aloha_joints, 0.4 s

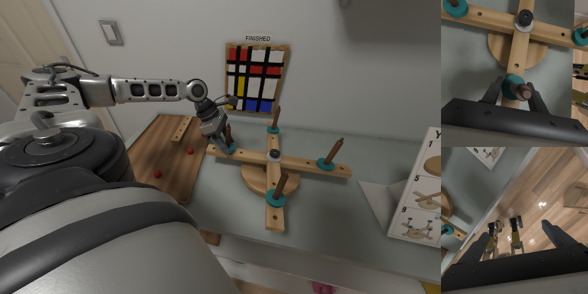R joints 115 49 -92 116 -68 98 -112, 363 -178 269, 0 0 -100, 0 -100 0, 110. L joints 82 94 -91 113 107 -58 137, 384 356 118, 28 -41 -87, -83 -56 0, 49. Torso joints 389. Base. Head 49 41. Camera 95 64 470, 49 57 -66, 76 -65 0
[1.436, 1.634, -1.595, 1.979, 1.867, -1.013, 2.389, 0.44, 2.012, 0.863, -1.613, 2.031, -1.182, 1.704, -1.954, 1.00, 0.389, 0.000, 0.000, 0.000, 0.859, 0.721]

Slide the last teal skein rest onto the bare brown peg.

[1.423, 1.631, -1.606, 1.975, 1.862, -0.991, 2.382, 0.35, 2.012, 0.863, -1.613, 2.030, -1.182, 1.704, -1.954, 1.00, 0.389, 0.000, 0.000, 0.000, 0.859, 0.721]
